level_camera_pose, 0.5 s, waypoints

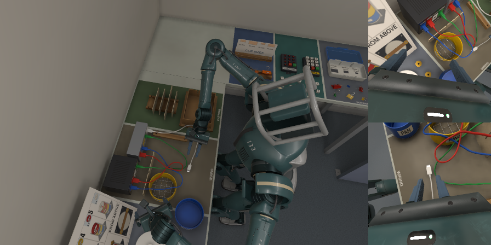R 90 1150 489, -19 76 -62, -95 0 30, 31. L -91 1051 208, -28 81 51, 88 1 47, 110. Base. Camera 1221, 3 87 50, 100 -4 0
R522788372481576438405500530031 L477763302472581551588501547110 B500500500

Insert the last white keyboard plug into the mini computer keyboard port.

R523799369480577439405500531024
